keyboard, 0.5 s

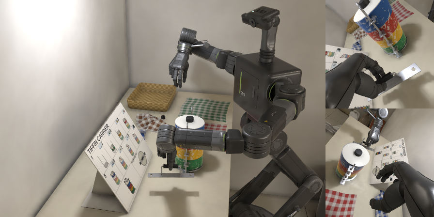R 87 618 1534, 1 100 0, -44 0 -90, 50, tips 15 14 124, 24 79 125, 6 79 125, -10 40 66, -21 39 59. L 31 824 1159, 0 100 0, -2 0 -100, 10, tips 15 -33 124, 24 -58 125, 7 -58 125, -10 -42 56, -22 -42 51. Base. Camera 954, 0 44 90, 100 0 0

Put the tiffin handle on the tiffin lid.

L> a2 r33 s9 q2 x10
